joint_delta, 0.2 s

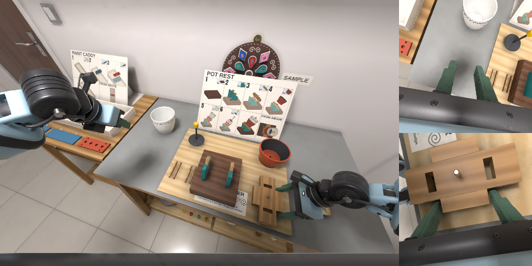R joints 80 78 -92 122 -101 41 -31, 360 -290 786, 13 43 -89, 95 -30 0, 81. L joints 92 58 -61 122 -118 84 48, 527 254 1015, 52 -10 -85, -19 -98 0, 31. Torso joints 434. Base. Head 0 47. Camera 178 0 1345, 68 0 -73, 0 -100 0

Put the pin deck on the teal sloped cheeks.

R500500500500500500500480 B500500500
